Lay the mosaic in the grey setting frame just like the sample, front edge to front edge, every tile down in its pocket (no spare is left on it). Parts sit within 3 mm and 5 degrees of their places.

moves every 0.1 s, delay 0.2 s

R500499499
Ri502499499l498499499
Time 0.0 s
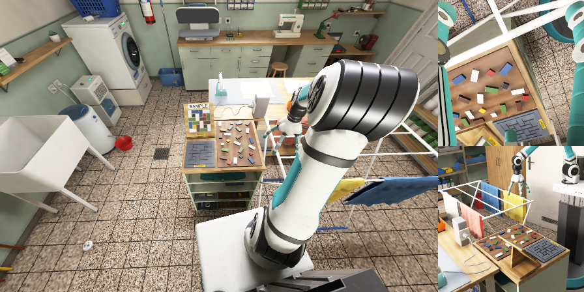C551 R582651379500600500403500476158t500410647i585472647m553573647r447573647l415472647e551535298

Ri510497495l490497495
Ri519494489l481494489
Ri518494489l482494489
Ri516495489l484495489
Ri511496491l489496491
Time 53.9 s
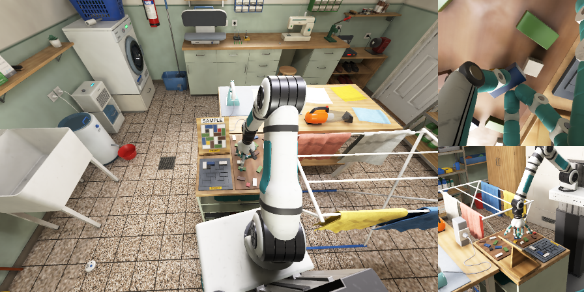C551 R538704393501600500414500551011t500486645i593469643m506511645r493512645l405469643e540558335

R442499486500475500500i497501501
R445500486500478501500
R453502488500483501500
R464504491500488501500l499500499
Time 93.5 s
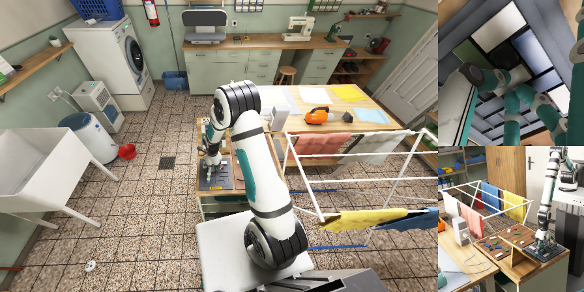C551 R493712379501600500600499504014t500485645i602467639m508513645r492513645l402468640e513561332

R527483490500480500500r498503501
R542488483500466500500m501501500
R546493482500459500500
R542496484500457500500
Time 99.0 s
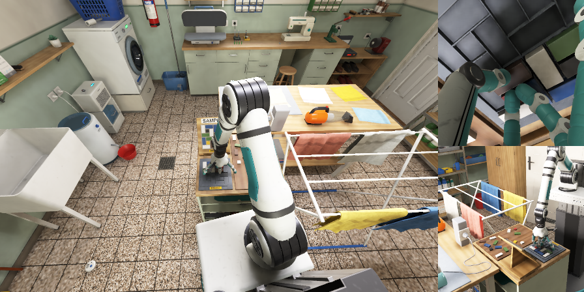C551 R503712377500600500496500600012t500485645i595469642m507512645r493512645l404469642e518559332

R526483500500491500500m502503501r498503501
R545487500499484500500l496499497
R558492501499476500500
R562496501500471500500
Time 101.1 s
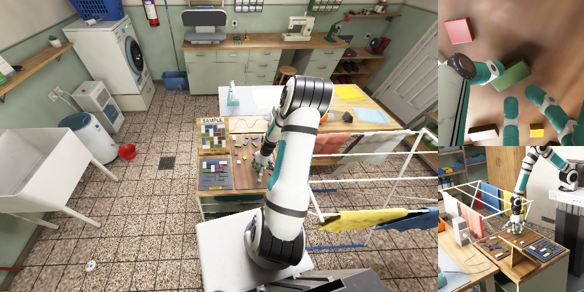C551 R565711378500600500415500552034t500475647i612464629m515520647r485520647l388464630e554558333

hold
R500503498500502500500t500504500m498497500r502497500
R501507498500505500500t500507500m496494500r504494500
R501505499t500510500m494492500r506492500
Rt500502499m499498499r501498499
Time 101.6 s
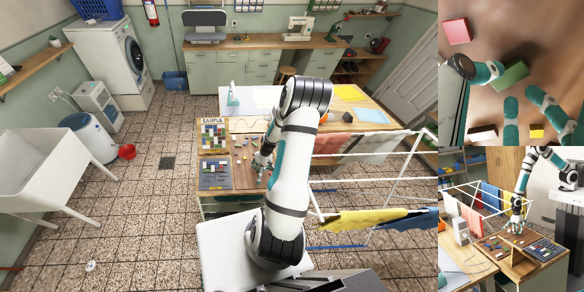C551 R564712378500600500415500553033t500476647i612464629m514520647r486520647l388464630e554558333

Rt500506497i499500501m497495497r504495497l501500500
Ri498500502r503496497l502500502
Rt500505498i497501503m497496498r503496498l502501502
Rt500503499i496501504l502501501
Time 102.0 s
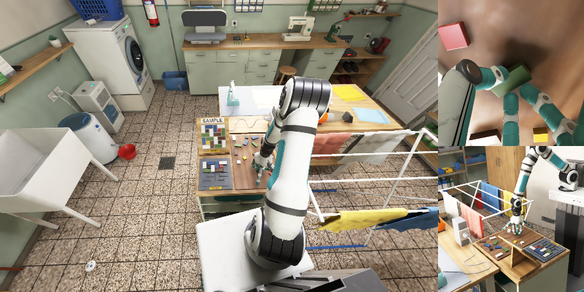C551 R565713378500600500417500556019t500483646i612464629m510514646r490514646l389464631e555559334

Rt500504498i495502505m498497498r502497498l503501502
Ri494502505m498496498r502496498l503501502
R500498499t500505497i494502505l506502505
R500496499t500506496m497495497r503495497l506502504
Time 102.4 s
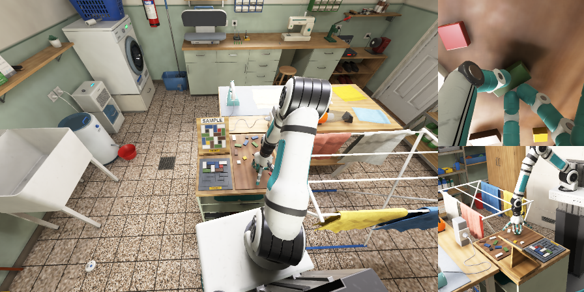C551 R565713378500600500417500556013t500486645i609465633m508512645r492512645l393466634e555559334

R499488499t500507496i495502503m497494497r503494497l506502504
R493481499500498500500t500508496i497501502l505501503
R474481500501493500500t500509495i496501502m496493496r503493496l506502504
R453485501500486500500i494502503r504493496l506502504
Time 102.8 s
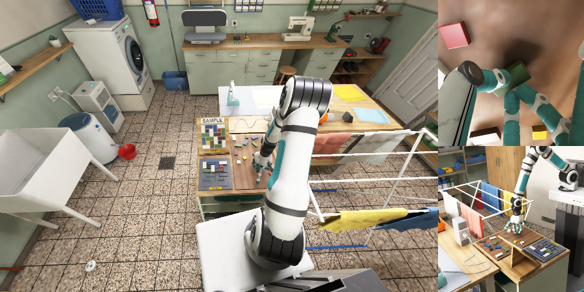C551 R564711378500600499417500556012t500486645i602467638m507512645r493512645l400468639e554558332

R439491501500480500500t500510494i494502504m496493495r504492495l505502503
R434496501500476500500i493502504
R434499500500474500500
R436500500500475501500l503501501
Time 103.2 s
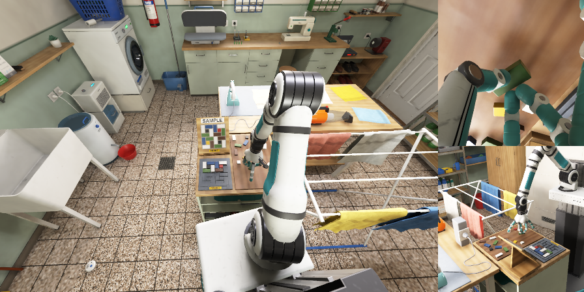C551 R547705379500600500408500539012t500486645i596469642m507512645r493512645l406470643e543553329

R444502501500480501500i497501501
R455503501500486501500
R472507500500492501500l502500501
R486509500500496501500
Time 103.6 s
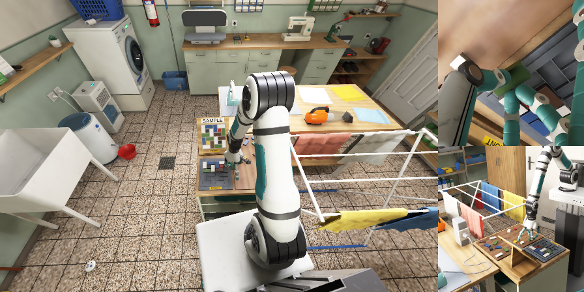C551 R520705379501600500400501505012t500486645i591470645m507512644r493512645l409471644e529554329

R496506499
hold
R501499500
hold
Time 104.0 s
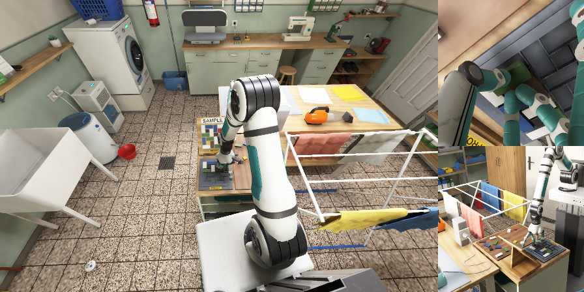C551 R511708379501600499400501496012t500486645i589471645m507512644r493512645l411471645e524557331

R501500500
R502503499
R502506499
R502508499
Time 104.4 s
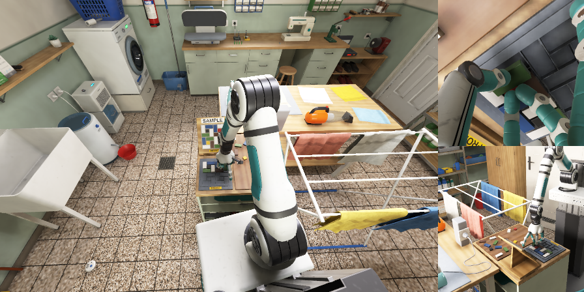C551 R511709379500600500400500497012t500486645i589471645m507512644r493512645l411471645e524557331

R501508499
R501505499
hold
hold
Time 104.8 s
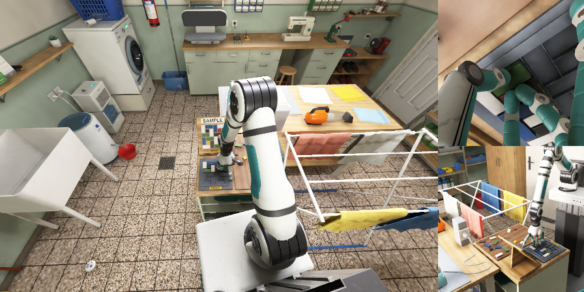C551 R511712379500600499400500497011t500485645i589471645m507511644r493511644l411471645e523559333

R501500499r503493496l499500500
Rt500506496i506498497m499497498r501497498l493498497
Rt500497500i513496492m504504501r496504501l487496492
R501497500500499500500t500491501i520494487m507508502r493508502l481494487
R502491501t500489502i514496491m507509503r492509503l484495488
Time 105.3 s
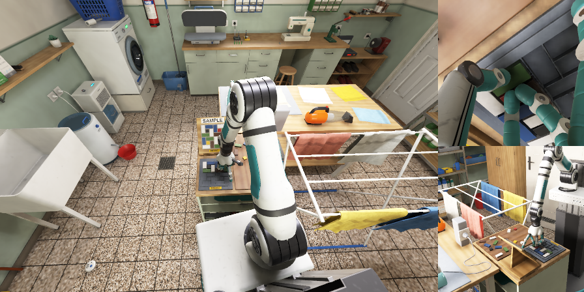C551 R511712379500600500400500497012t500485645i592470644m507511644r493511644l407470644e523559334

R506484504500499500500t500493501i509497493r494507502l488496491
R518483514500496500500i506498495r497503501
R531486526500493500500r499501500
R541491535500489500500
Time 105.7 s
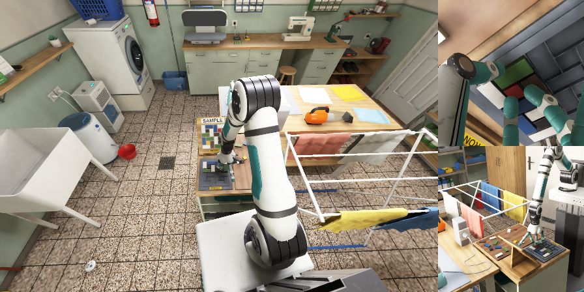C551 R513708381500600500400500494033t500475646i609465632m514520646r485520647l388464630e525557332

R545495539500487500500
R546498540500485500500
R546499540501483500500
R546499540501483500500
